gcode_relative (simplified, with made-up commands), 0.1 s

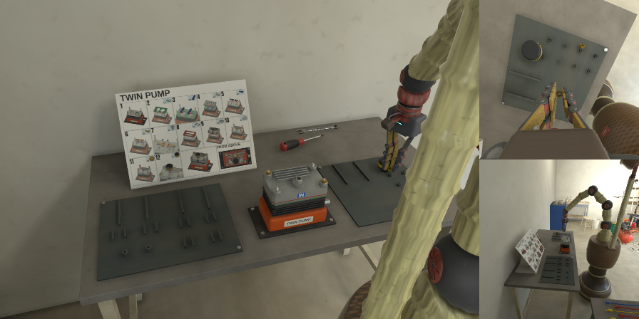R 545 -172 916, 0 -1 -100, -89 -45 0, 12. Base. Camera -275 417 1582, 80 -12 -59, -15 -99 0

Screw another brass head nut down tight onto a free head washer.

G91 G1 X-0.6 Y9.5 Z3.6 A-0.1 B-0.1 C8.7 S9.0
